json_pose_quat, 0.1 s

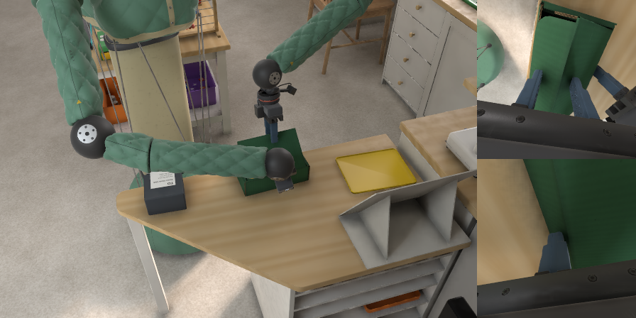R 651 198 56, -44 32 -83, -86 12 50, 0. L 535 222 138, 19 -3 -98, 97 -13 19, 42. Camera 1491 -291 1068, -67 28 -69, 42 91 -5
{"right": {"position": [0.651, 0.198, 0.056], "rotation": [0.074, 0.603, -0.744, -0.278], "gripper": 0.000}, "left": {"position": [0.535, 0.222, 0.138], "rotation": [0.074, 0.750, 0.654, 0.063], "gripper": 0.042}}

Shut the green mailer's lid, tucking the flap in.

{"right": {"position": [0.649, 0.199, 0.054], "rotation": [0.074, 0.602, -0.745, -0.278]}, "left": {"position": [0.530, 0.223, 0.125], "rotation": [0.145, 0.740, 0.645, 0.121], "gripper": 0.037}}
